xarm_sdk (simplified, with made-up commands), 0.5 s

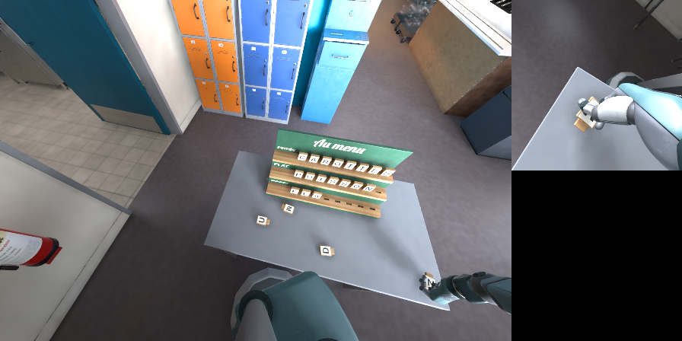R 599 5 26, 44 41 -80, -58 -55 -60, 0, tips 55 58 112, 20 42 64, 5 44 113. Base. Head 70 58. Camera -36 238 828, 18 50 -84, 94 -34 0
arm.set_servo_cartesian([599.3, 5.4, 26.4, -143.0, 0.0, -46.5])
arm.set_gripper_position(0)
arm.move_thumb(55.0, 57.7, 112.1)
arm.move_index(20.5, 42.0, 63.8)
arm.move_middle(4.9, 43.9, 112.6)
base.move(0.0, 0.0, 0.0)
head.move(69.9, 57.6)

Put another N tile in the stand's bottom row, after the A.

arm.set_servo_cartesian([598.7, 5.5, 32.1, -143.1, 0.0, -46.5])
arm.set_gripper_position(2)
arm.move_thumb(49.5, 60.9, 112.1)
arm.move_index(20.5, 42.8, 63.1)
arm.move_middle(4.4, 45.7, 113.8)
base.move(0.1, 0.0, 0.0)
head.move(69.8, 57.6)
